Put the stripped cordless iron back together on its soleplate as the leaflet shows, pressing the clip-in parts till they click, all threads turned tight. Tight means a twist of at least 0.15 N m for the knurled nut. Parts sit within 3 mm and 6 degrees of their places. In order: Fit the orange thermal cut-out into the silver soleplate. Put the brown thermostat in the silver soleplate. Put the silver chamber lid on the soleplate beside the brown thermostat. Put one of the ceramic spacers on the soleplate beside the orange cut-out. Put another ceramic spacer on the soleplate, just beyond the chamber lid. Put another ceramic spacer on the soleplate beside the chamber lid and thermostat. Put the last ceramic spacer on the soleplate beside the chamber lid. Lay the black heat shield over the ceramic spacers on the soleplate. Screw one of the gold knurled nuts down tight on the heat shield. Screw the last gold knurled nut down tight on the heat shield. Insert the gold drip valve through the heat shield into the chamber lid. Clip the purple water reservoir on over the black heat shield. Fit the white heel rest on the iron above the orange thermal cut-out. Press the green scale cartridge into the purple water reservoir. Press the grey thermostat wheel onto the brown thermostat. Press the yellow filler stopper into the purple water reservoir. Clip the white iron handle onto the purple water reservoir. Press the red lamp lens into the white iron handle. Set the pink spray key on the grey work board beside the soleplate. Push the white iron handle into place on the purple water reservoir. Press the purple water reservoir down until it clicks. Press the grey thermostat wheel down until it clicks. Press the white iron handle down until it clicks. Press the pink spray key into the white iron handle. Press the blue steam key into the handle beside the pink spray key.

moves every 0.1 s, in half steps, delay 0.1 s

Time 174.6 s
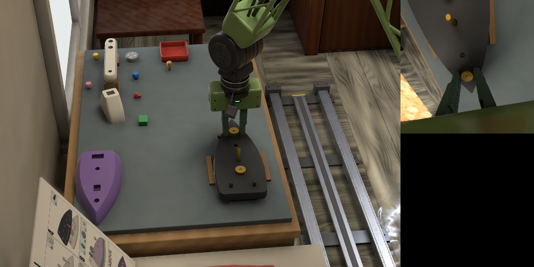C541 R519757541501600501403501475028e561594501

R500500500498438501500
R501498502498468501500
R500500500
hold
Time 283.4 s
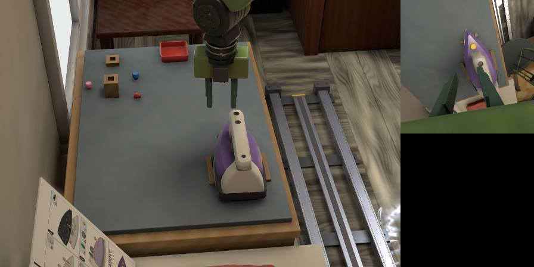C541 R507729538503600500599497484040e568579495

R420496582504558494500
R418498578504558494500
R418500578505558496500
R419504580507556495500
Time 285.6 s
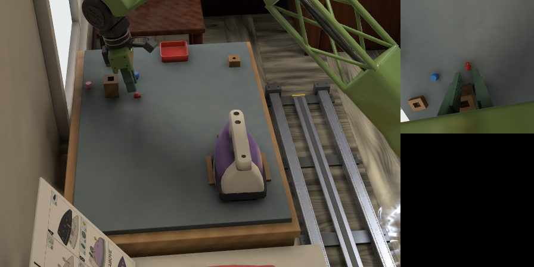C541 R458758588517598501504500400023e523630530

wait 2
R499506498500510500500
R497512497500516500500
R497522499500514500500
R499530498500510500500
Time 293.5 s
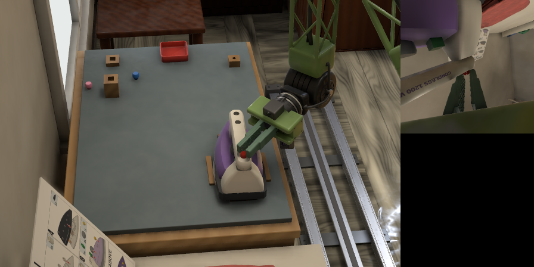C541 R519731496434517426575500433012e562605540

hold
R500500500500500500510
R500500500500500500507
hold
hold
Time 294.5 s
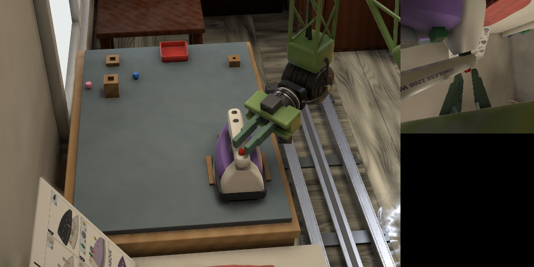C541 R516727498435519427575501434021e565599534

R427490574522498495500
R423500580528498495508
R431500573533496495500
R432502570534496494500
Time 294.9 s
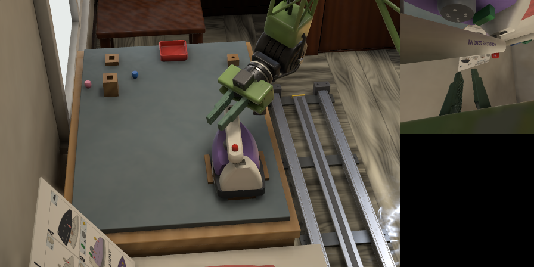C541 R501724514438534429577509437022e566594527

R431506573535494491500
R433506572535494491500
R433508572534492492500
R433508572533490490500
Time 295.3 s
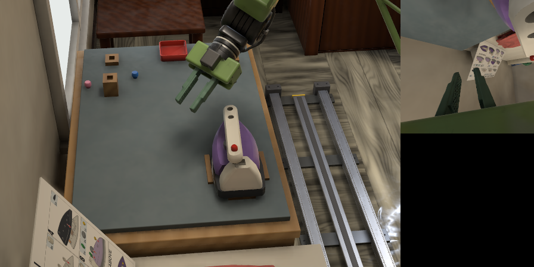C541 R486725529445555437581520445028e563594523

R433508572533490490500
R435508571533490490500
R434510574532490489500
R434512574532488489500
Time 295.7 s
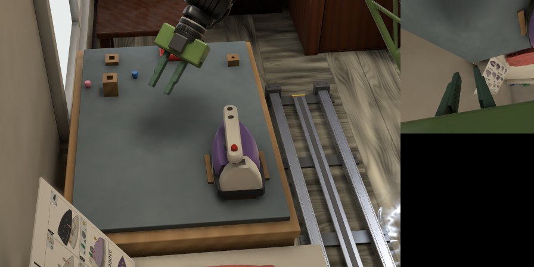C541 R472727545455573448587525458028e556597523

R436510575532486489500
R435512573532486489500
R434518574531486487500
R436518575529484486500
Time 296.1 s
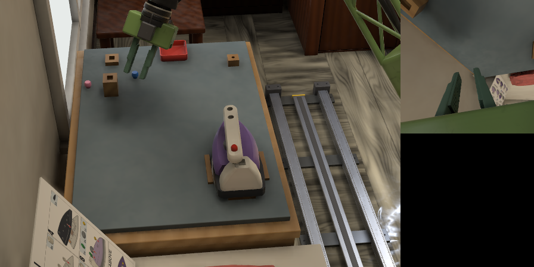C541 R457729562467587463593524474028e546605525

R436522575529484486500
R438524574529484486500
R437528572528484484500
R439536571527484482500
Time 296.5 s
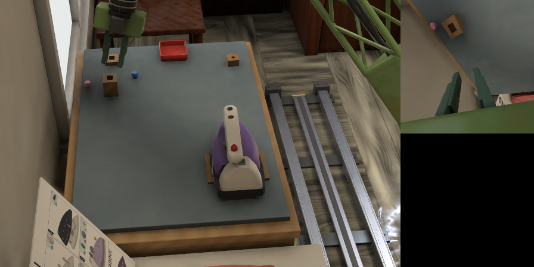C541 R444733578481596479598517490028e533618528

R441546571525482483500
R444554567523482484500
R452570555520486485500
R464580543515492489500
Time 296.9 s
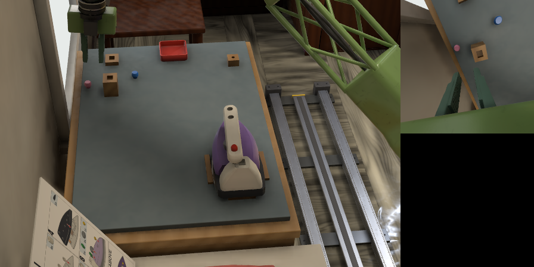C541 R431743593496600494600505505028e518638533

R479572526508494494500
R491556510506496498500
R499532503
R498518501
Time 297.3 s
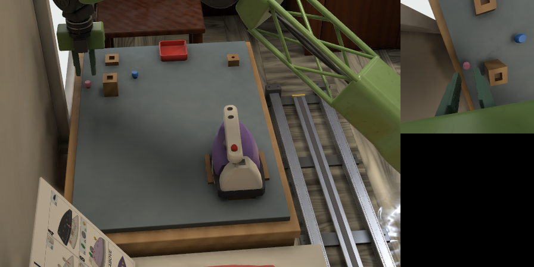C541 R427756598500600500600500509028e513647535

R500510500
hold
hold
hold
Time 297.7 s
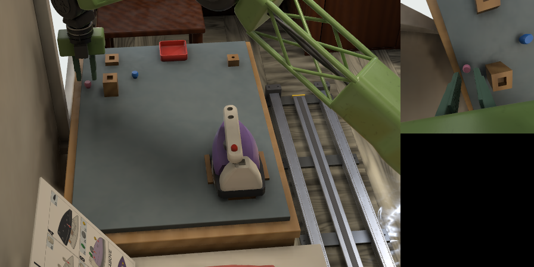C541 R427758598500600500600500509028e513648535

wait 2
R500512504
R499526507498502501500
R498530505
R499522503
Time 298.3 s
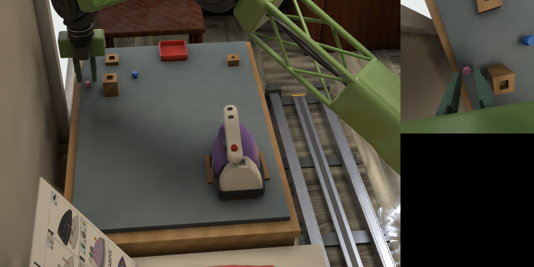C541 R427762599500600500600500508028e512651537

R500512500
hold
hold
R500500500500500500482
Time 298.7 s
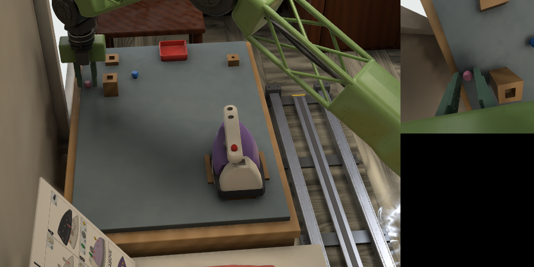C541 R427764599499600500600501508028e511652537

hold
hold
hold
hold
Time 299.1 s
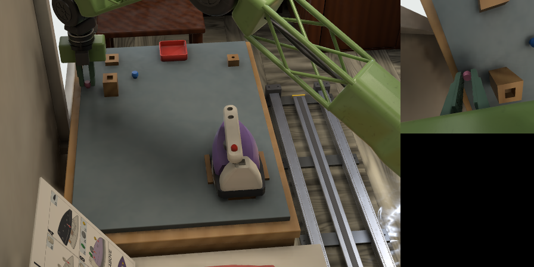C541 R427764599499600500600501508017e511652537

hold
hold
hold
R502470499
R505440496
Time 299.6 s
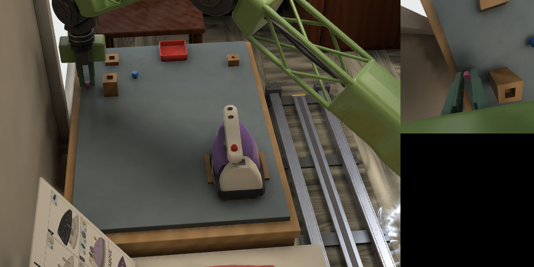C541 R427764599500600499600500508016e512650537

R513414490500498500500
R521410482499496498500
R536406472499496498500
R548414464500494500500
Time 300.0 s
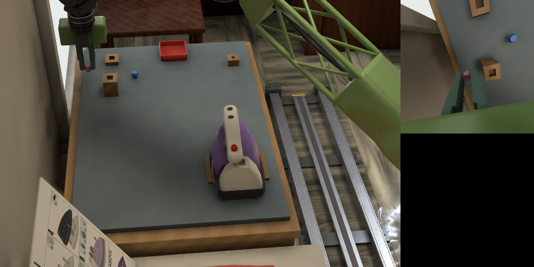C541 R430745596500600500600500510016e519636532

R559428455500494500500
R567440448499494498500
R575454442499494498500
R579464440500494500500
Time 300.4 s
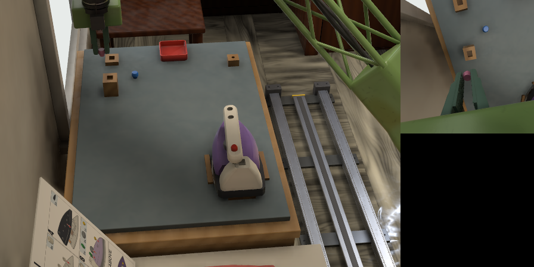C541 R444730585500600500599500514016e531615522

R582474437500494500500
R581482435499494498500
R584486436499494498500
R584492436499494498500
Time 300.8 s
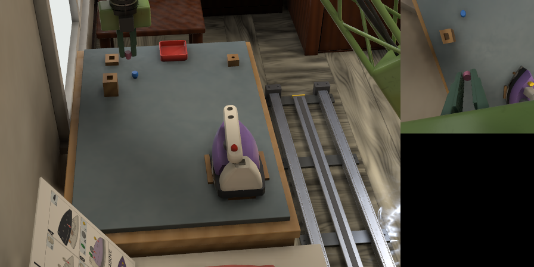C541 R462725571500600500598500519016e544599512

R584496436497494499500
R584498436497494499500
R586500435499494498500
R583500434499494498500
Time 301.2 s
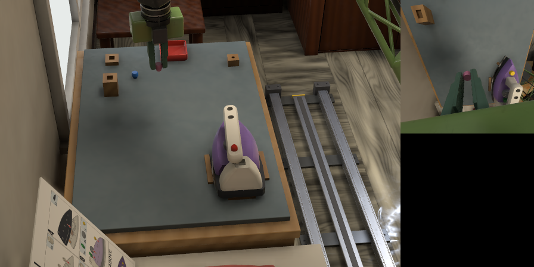C541 R481724557499600500597501523016e557587503

R582502437499494498500
R584504436500494500500
R584506436500494500500
R584508436499494498500
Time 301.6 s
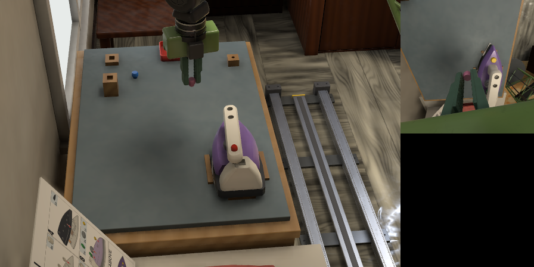C541 R500725542499600500596501528016e568578494

R582514437
R577520441499498498500
R556524457
R533528475
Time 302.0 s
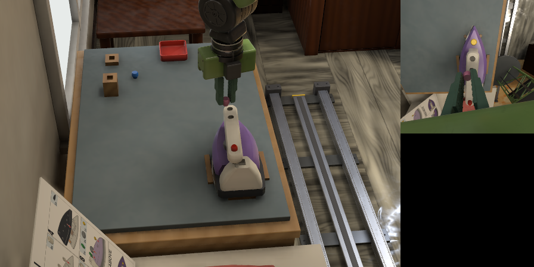C541 R517728529500600500595500531016e576574488

R513524490
R504514498
R500506500
hold
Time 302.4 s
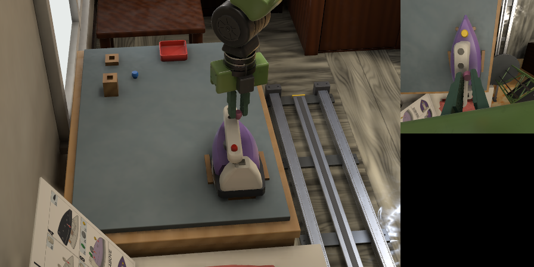C541 R520733527501600500595499531016e574574489

hold
hold
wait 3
R499508503501500502500
R499516503
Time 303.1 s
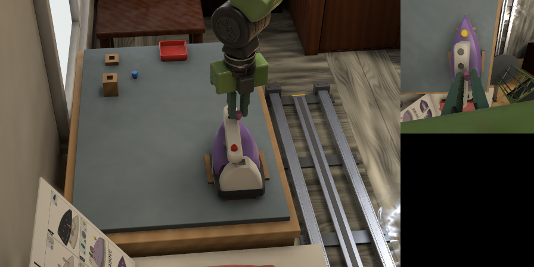C541 R520733527500600500595500531016e574575489

R501520502
R500524500
R500526500
hold
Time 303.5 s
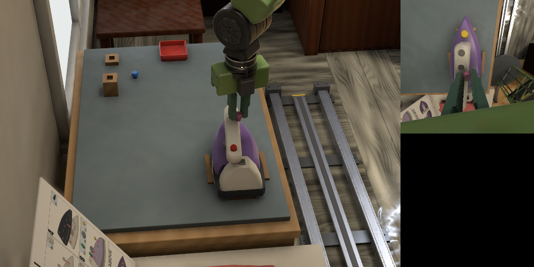C541 R520734527500600500595500531016e573575490

R499522498498500501500
hold
hold
R500512500
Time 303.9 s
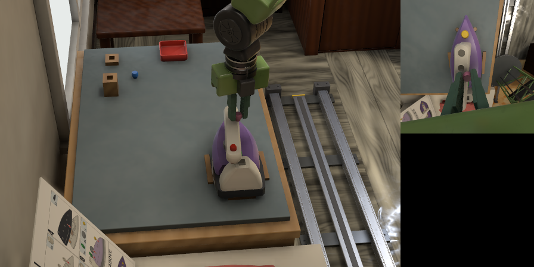C541 R520734527499600500595501531016e573575490

R500504500
R500496500
R502490499
R502490499
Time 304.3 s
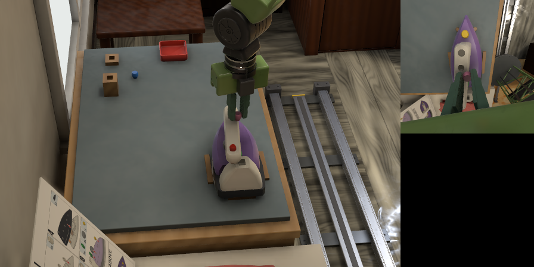C541 R520733527499600500595501531016e574575489

hold
hold
hold
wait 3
R500506500504500500500
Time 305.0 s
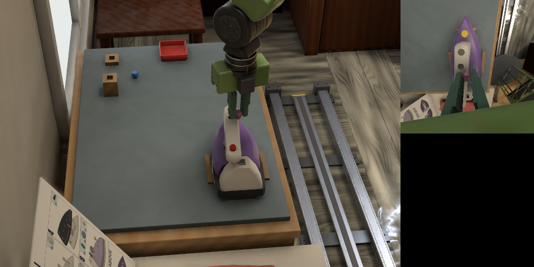C541 R520733527499600500595501531016e574574489

R498512501507500501500
R498516501506500499500
R501516502504500500500
R500520500
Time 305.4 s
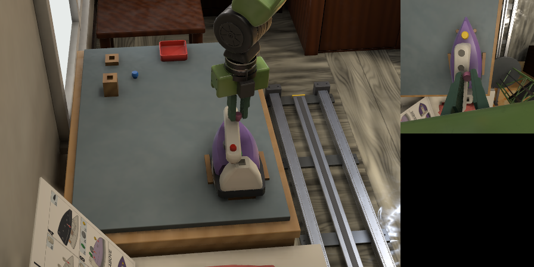C541 R520734527499600504595500531016e573575489

R500526500
hold
hold
hold
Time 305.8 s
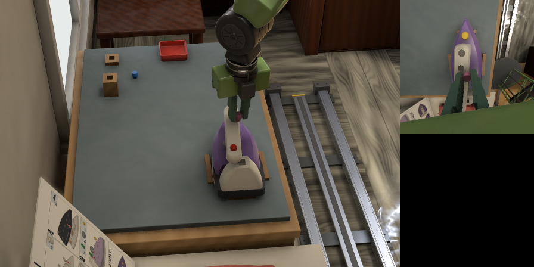C541 R520735527498600505595500531016e573575489

R499516498
R499506498
R499498498
R500492500
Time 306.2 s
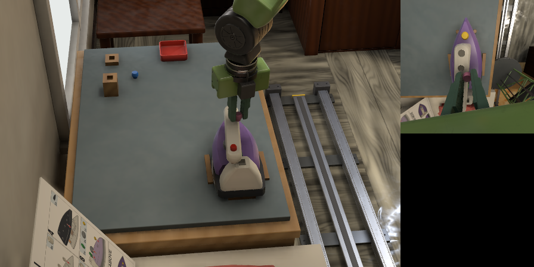C541 R520735527499600505595500531016e573575489

R500492500
hold
hold
hold
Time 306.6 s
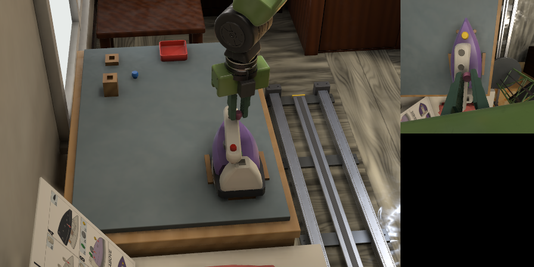C541 R520734527499600504595500531016e574574488

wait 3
R501508502504500500500
R499518503508500503500
R498520501
R499524498503500501500
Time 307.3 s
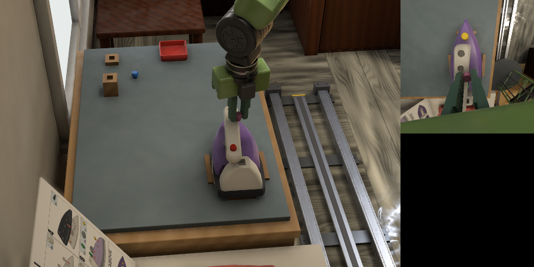C541 R520735528497600508595500531016e573574488

R499526498
hold
hold
hold
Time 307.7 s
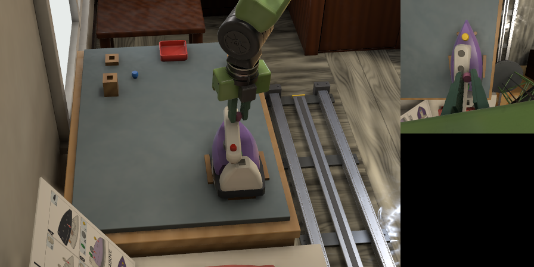C541 R520735528497600509595500531016e573574488

R500512500
R500504500
R500496500
R500490500
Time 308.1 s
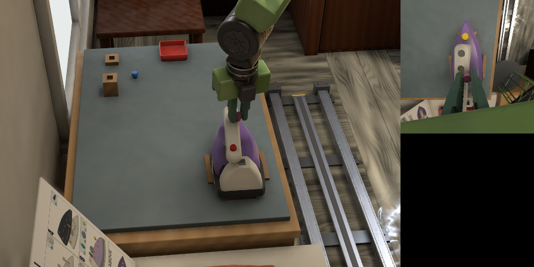C541 R520735527497600509595500531016e573574487

R502490499
hold
hold
hold
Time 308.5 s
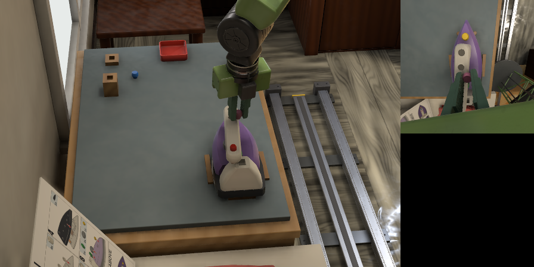C541 R520734527497600509595500531016e574574487

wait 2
R496478500
R486458502
R455462502
R420484501
